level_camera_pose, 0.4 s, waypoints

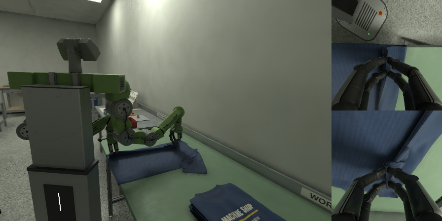R 88 529 1285, -6 97 22, -83 -17 53, 0, tips 19 -8 147, 18 7 147, -18 8 148, -18 -7 148. L -348 557 1119, 2 99 17, -49 -14 86, 0, tips 19 6 147, 18 -8 147, -18 -8 147, -18 8 147. Base. Camera 1435, 1 22 98, 100 -3 0
R522632571494597522417483553000t500500500i500500500m500500500r500500500 L413639530502599517451486586000t500500500i500500500m500500500r500500500 B500500500

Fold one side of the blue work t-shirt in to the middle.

R523635570493597523414483549000t500536475i500452458m500449456r500550457 L413641530501599517451485586000t500465474i500548461m500547460r500451458
